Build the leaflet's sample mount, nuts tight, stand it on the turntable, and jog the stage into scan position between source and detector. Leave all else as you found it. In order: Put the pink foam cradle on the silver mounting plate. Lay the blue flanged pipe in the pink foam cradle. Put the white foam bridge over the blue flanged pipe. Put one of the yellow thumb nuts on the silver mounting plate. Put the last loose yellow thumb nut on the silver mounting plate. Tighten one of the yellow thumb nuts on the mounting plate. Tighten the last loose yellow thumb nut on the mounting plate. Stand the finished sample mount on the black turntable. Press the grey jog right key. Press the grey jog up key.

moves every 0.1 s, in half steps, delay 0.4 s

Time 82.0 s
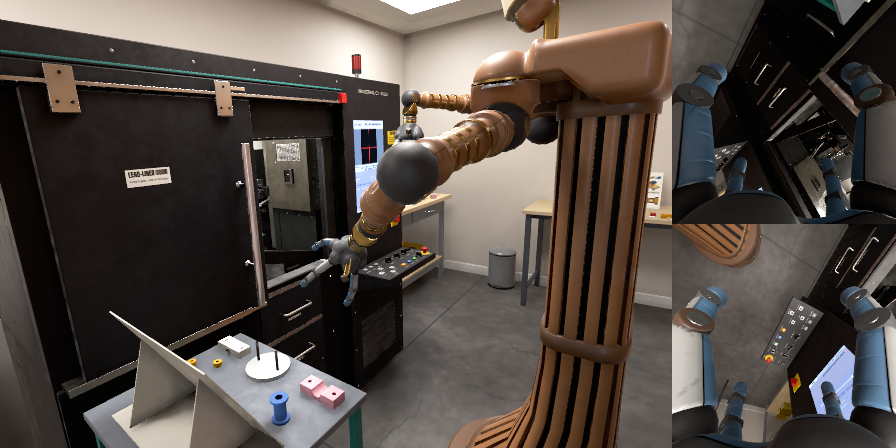C513 R578530672494600501446496584195t500390679i609500679m500609679r391500679e683472694 L490610542453570553425500433195t500610679i610500679m500390679r390500679e532516410

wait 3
L504496499
L506496499
hold
hold
L502498500
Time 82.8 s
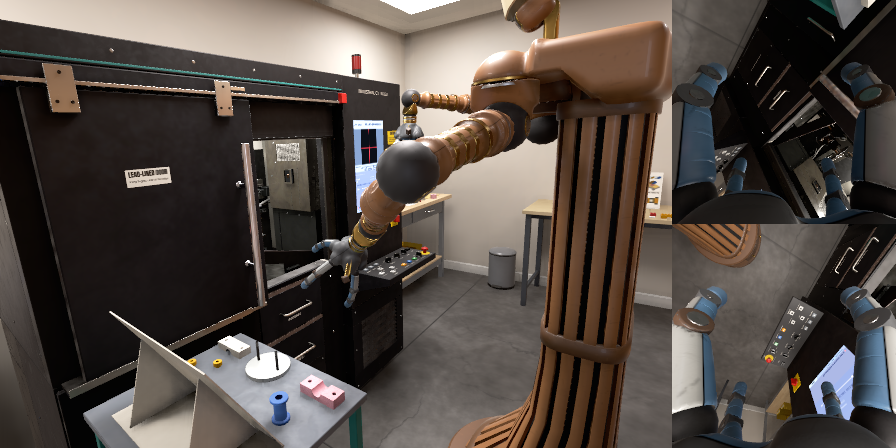C513 R578530672494600501446496584195t500390679i609500679m500609679r391500679e683472694 L490610541453571553425500433195t500610679i610500679m500390679r390500679e532515410

hold
R503502495498500500500
R502506489494500501500
R499508484493502504500e500508502
R497512478489502504500e498504500
R498516472485504505500e502508502
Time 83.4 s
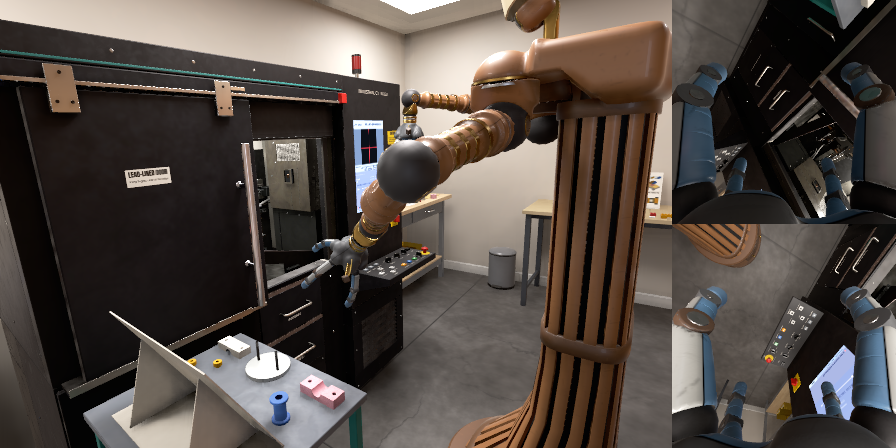C513 R578530672494600501446496584195t500390679i609500679m500609679r391500679e683472695 L490610541453571553425500433195t500610679i610500679m500390679r390500679e532515410

R495518466483504506500e503516503
R493518459479506507500e503518503
R492518453475506507500e503520503
R491518449473508508500e507524505
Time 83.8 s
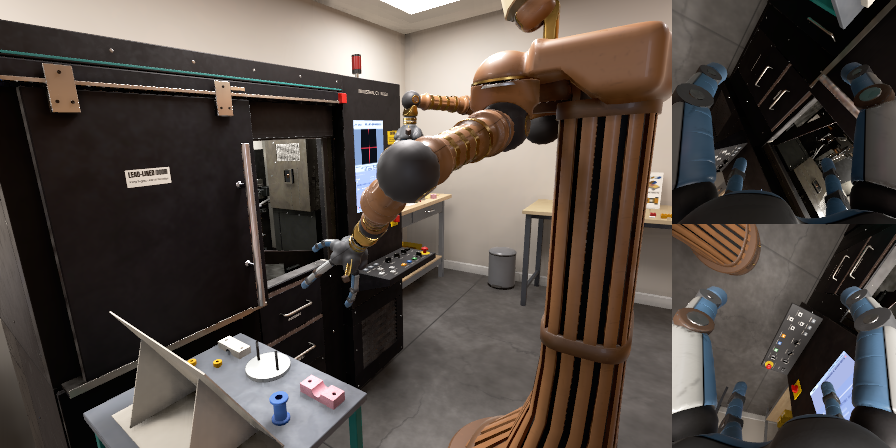C513 R577532668492599494447501585195t500390679i609500679m500609679r391500679e684474695 L490610541453571553425500433195t500610679i610500679m500390679r390500679e532515410

R490518445469510509500e507528505
R487514439465512508500e507528505
R484510438463514508500e507530505
R484506436461516508500e509534504
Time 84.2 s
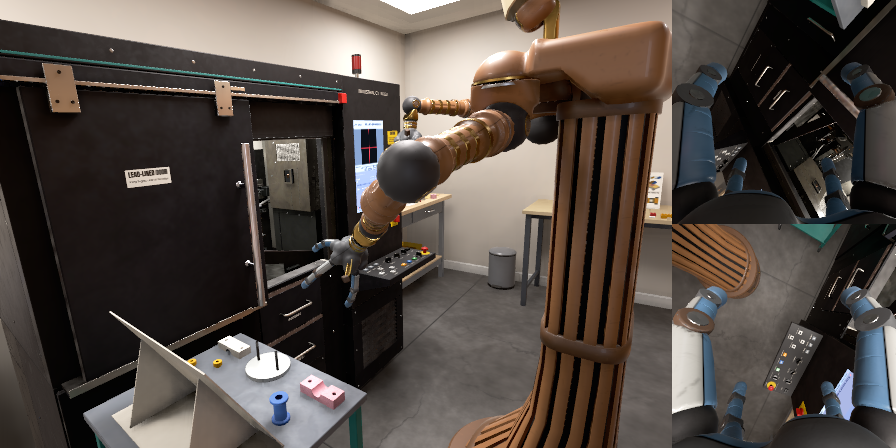C513 R574536658486597479451512586195t500390679i609500679m500609679r391500679e686477696 L490610541453571553425500433195t500610679i610500679m500390679r390500679e532515410

R482500434457520507500e511536504
R480494437455522508500e513540503
R477488442452526506500e515540503
R474484446450528505500e517540502
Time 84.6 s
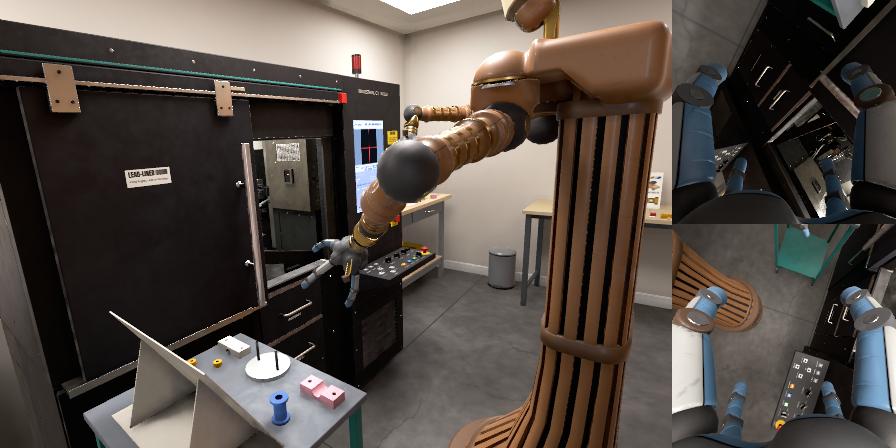C513 R570539644478587457458532585195t500390679i609500679m500609679r391500679e688482696 L490610541453571553425500433195t500610679i610500679m500390679r390500679e532515410

R469480453449530503500e517544502
R468476464447534501500e515550501
R464476475447538499500e517550502
R463478488446540497500e516546499
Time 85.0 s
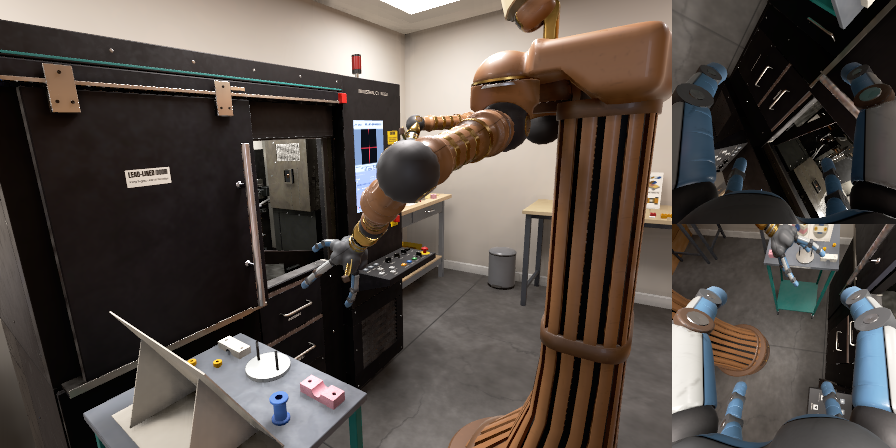C513 R564537629465568435471558576195t500390679i609500679m500609679r391500679e691489697 L490610541453571553425500433195t500610679i610500679m500390679r390500679e532515410

R463482500443542494500e520550498
R462486514445544490500e518552496
R463496526444544488500e520554496
R465508536446546485500e519556494
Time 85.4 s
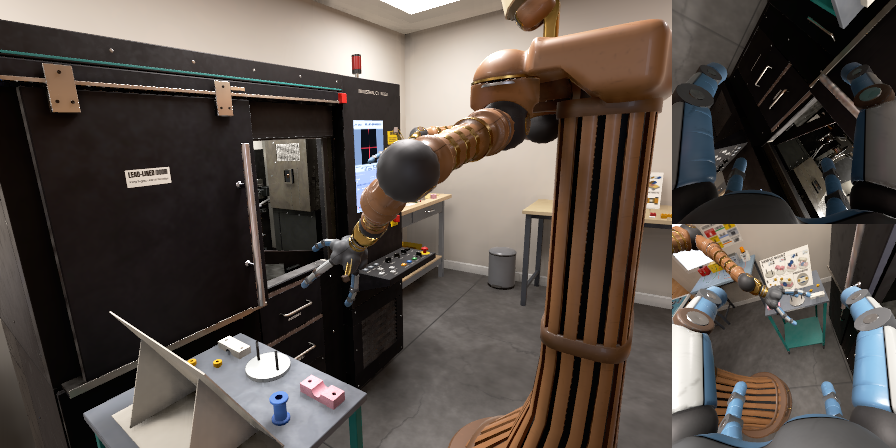C513 R553531622444537426492587550195t500390679i609500679m500609679r390500679e695497697 L490610541453571553425500433195t500610679i610500679m500390679r390500679e532515410

R469520544447548481500e517552492
R472532549446548479500e515548493
R474542549450546476500
R475550544454544475500
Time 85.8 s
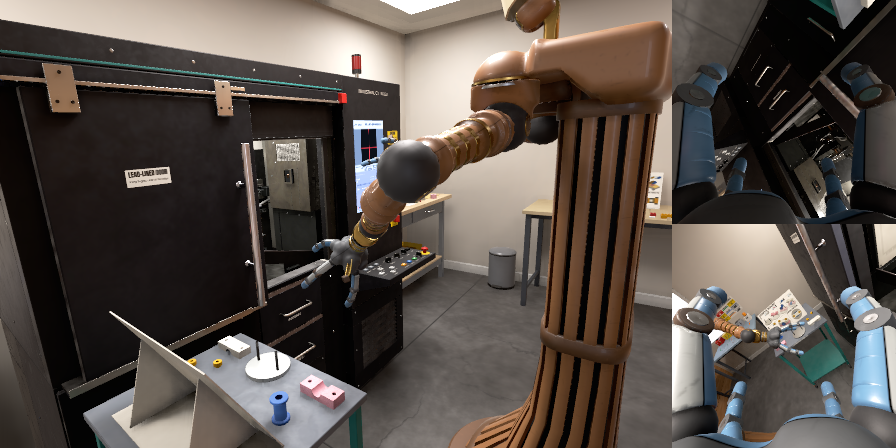C513 R545529626426517435510598515195t500390679i609500679m500609679r390500679e699507696 L490610541453571553425500433195t500610679i610500679m500390679r390500679e532515410

R477550538456542475500
R479552527458540474500
R481554518460538474500
R485556514464536475500
